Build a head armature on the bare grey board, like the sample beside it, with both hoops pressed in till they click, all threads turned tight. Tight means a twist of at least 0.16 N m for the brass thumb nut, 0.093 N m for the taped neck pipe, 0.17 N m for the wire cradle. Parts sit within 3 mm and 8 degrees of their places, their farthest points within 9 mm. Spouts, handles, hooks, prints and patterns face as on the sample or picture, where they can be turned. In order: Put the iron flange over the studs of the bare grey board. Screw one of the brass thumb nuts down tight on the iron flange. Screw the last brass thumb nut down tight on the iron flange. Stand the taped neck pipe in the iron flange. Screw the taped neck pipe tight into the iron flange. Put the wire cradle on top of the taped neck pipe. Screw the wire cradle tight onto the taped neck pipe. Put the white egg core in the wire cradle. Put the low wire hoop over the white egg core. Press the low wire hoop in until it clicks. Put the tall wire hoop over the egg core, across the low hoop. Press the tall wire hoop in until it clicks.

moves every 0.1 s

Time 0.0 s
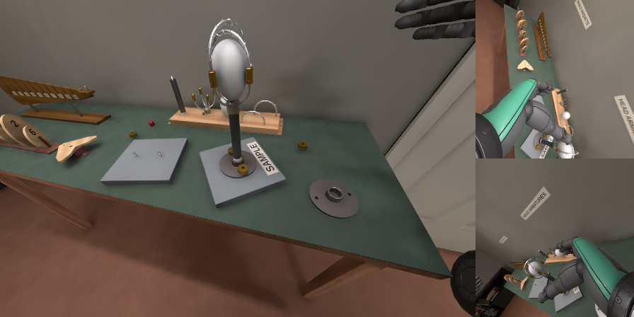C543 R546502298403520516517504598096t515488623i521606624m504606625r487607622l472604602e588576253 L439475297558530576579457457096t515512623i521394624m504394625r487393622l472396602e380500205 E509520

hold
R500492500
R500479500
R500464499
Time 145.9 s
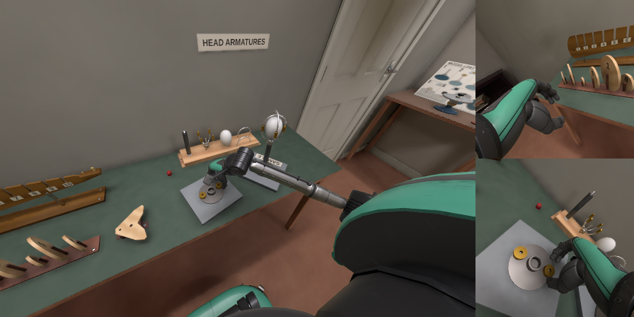C544 R487629344500600499435501576037t511519624i524570625m507571625r490541566l479539560e582587294 L344612214484592537592527473035t515478624i524428625m506428626r490460566l478461560e425538133 E473538

R485500491500499500500t506504500i500501500
R497500496500494500500t506506500
R512500498500488500500t504507500
R516500499500484500500t501506500
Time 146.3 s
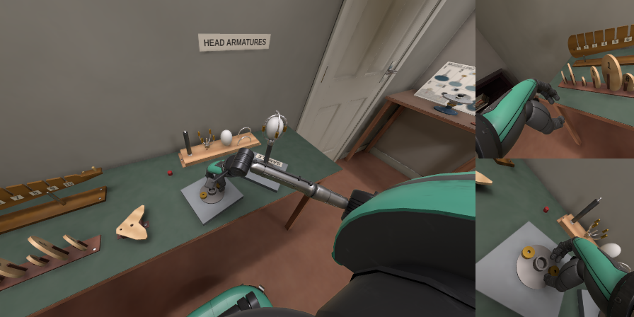C544 R488629342501600499428501569033t518523624i524571625m507571625r490541566l479539560e584586294 L345612214484592537592527473035t515478624i524428625m506428626r490460566l478461560e426538133 E473538

R509499500500483501500
R502499500500489501500t498501500
R500500500t498498500
R499500500500499500500t498497500
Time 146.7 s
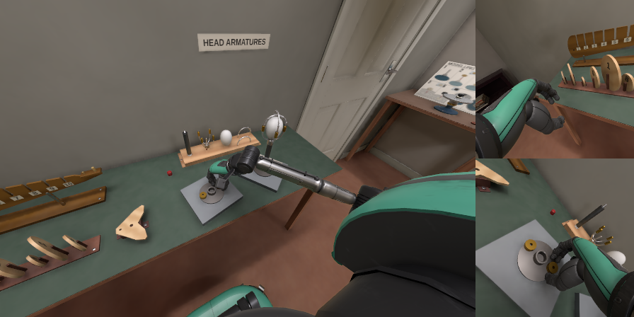C544 R489629342500600500419500559031t516525624i524571625m507571625r490541566l479539560e587583295 L345612214484592537592527473035t515478624i524428625m506428626r490460566l478461560e426538133 E473538

R500500500
Rt499498500
hold
Rt499499500
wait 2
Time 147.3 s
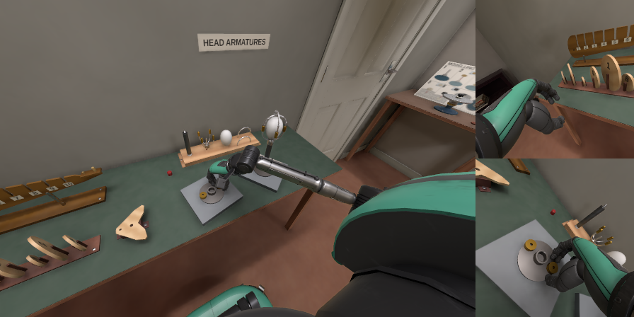C544 R489629342500600500419500559033t515522624i524571625m507571625r490541566l479539560e587583295 L345612214484592537592527473035t515478624i524428625m506428626r490460566l478461560e426538133 E473538

R501500500500501499500t500505500i500496500m499496500
hold
Ri500496500m500496500
Rt500504500i500496500m500496500
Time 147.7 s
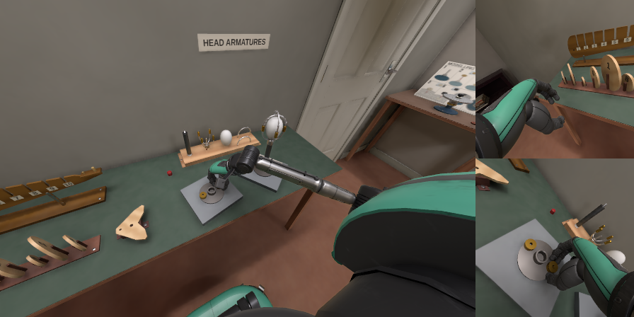C544 R489629342501600500420501559026t515526624i523567625m506567625r490541566l479539560e587583295 L345612214484592537592527473035t515478624i524428625m506428626r490460566l478461560e426538133 E473538

Rt500504500i500496500m500496500
Rt500499500i500495500m500496500
Rt500499500i500495500m500496500
R500500501500501500500t500502500i500499500m500501500
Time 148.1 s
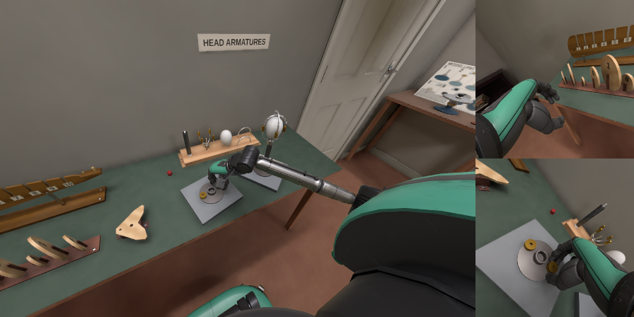C544 R489629342501600500420501559022t515526625i524563626m506563625r490541566l479539560e587583295 L345612214484592537592527473035t515478624i524428625m506428626r490460566l478461560e426538133 E473538

R500500500t501512498i499497499m500497499r500500499l500500499
Rt502522494i499493497m500494497r500500497l501500497
Rt503527491i498490496m499490496
R500500501500501500500t503525491i499489496r500500497l501501497
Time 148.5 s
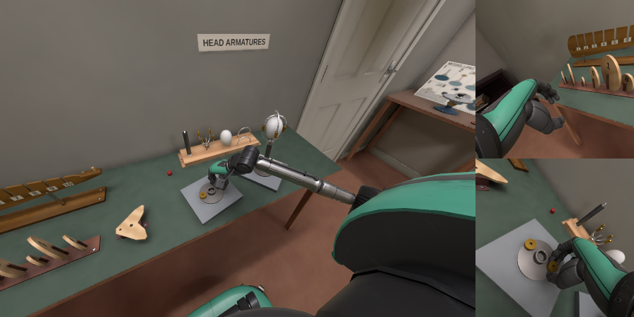C544 R489629342501600499420501560018t515529624i523563625m506562625r490541563l479539557e587583295 L345612214484592537592527473035t515478624i524428625m506428626r490460566l478461560e426538133 E473538

R499500501501508500500i498488496m499489495r500500497l501501497
R499500501501518500500i498487496m500490496
R499500500500529500500r500500497l500500498e488514493
R500500501500537500500t505524491r500500497l500500498
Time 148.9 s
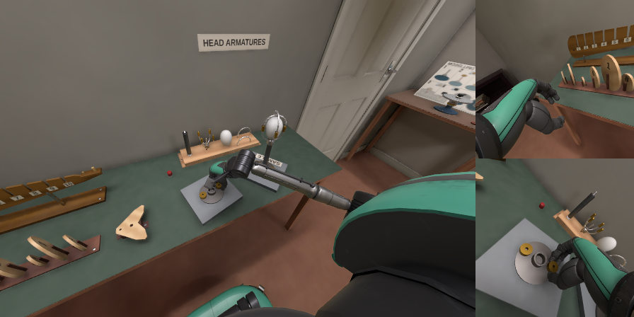C544 R489629342501600499440501580017t512530624i524562625m506562625r490540560l479540554e584586293 L345612214484592537592527473035t515478624i524428625m506428626r490460566l478461560e426538133 E473538

R500500501501541500500
R501500501501541500500t508525492i498490497r500501497l500501498
R501500501501535500500
R501500501500526499500t511525492
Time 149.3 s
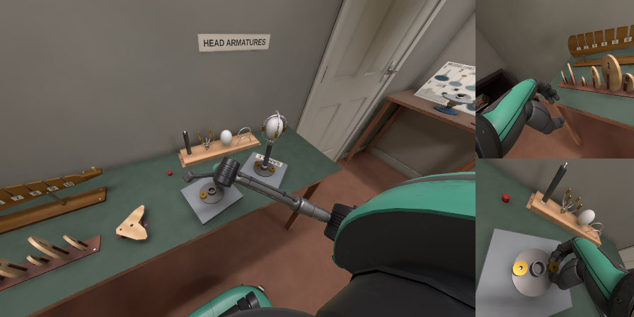C544 R489629342500600500486500599016t509530624i524561625m506562625r491541557l479541552e574595289 L345613214484592537592527473035t515478624i524428625m506428626r490460566l478461560e426538133 E473538

R501500501500515499500m500489495r499501499l500501499
R501500501500508500500t513525491
hold
hold
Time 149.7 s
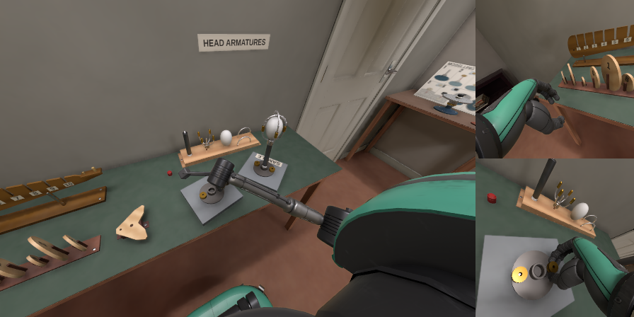C544 R489629342500600500496500600017t511530624i524561625m507562625r490542556l478541551e570597288 L345612214484592537592527473035t515478624i524428625m506428626r490460566l478461560e426538133 E473538

R501500501500499499500t510519494i498492497m499491496r500501500
R501500500500498499500t503507499i499497499m500497499
R501500500500496500500t499500500i500501500m500501500r500499500
R501500500500492500500t500499500i500501500m500501500r500499500
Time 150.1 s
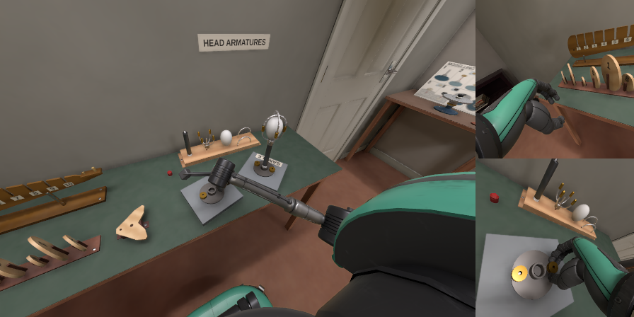C544 R489629342501600500493500600020t510528624i524562625m507563625r490542556l478541551e570596288 L345613214484592537592527473035t515478624i524428625m506428626r490460566l478461560e426538133 E473538

R501500500500483500500t500499500i500502500m500502500
R500500500500472500500t500498500i500502500m500502500
R500500500499459500500t501495500i500506500m500506500r500500501l500499501e534476511
R500500500499451500500t503495500i499506500r500499502l501498503
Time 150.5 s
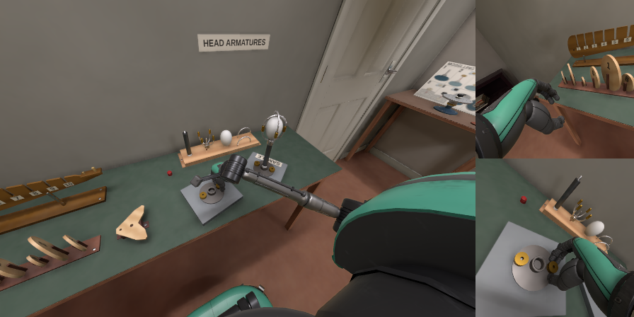C544 R489629342502600500452501588027t511525624i524566625m507567625r490541557l478541551e579591291 L345613214484592537592527473035t515478624i524428625m506428626r490460566l478461560e426538133 E473538

R500500500500454500500t504495500r500499506l500498505
R500500500500463501500t503499500r500499505
R500500500500478501500t502501500
Ri500501500r500500502l501500502
